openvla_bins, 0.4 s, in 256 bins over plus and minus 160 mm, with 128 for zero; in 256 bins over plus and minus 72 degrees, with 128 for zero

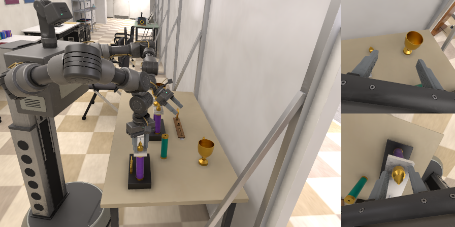R -128 141 991, -8 89 45, -80 21 -56, 41. L 40 -24 1265, 73 69 2, -35 40 -85, 80. Base. Camera 786, 7 -89 -45

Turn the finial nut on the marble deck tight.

128 128 128 128 128 128 1 128 128 128 128 128 128 185 128 128 128
